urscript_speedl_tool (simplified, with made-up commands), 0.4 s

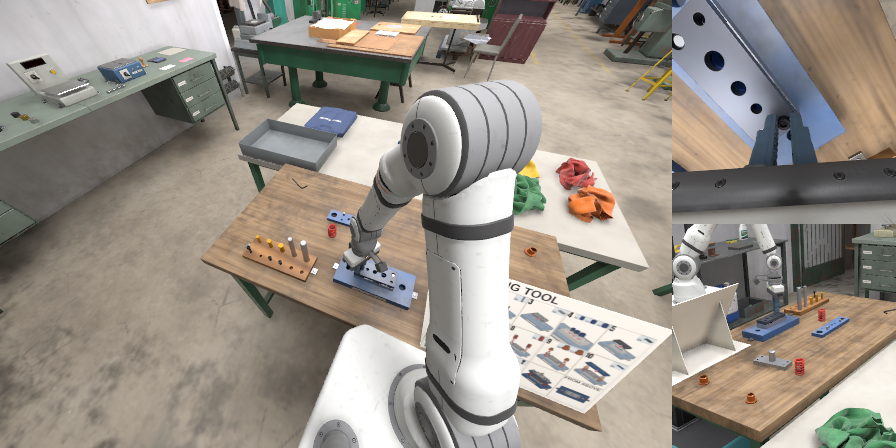R 78 685 352, 0 100 -1, -81 0 -59, 12. Base. Camera 766, 0 79 62, 100 0 0

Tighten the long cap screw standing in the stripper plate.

speedl(in_tool([0.001, -0.001, 0.001, -0.01, -0.01, 0.10]), a=5)
rq_move(204)
set_base([0.000, 0.000, 0.000])
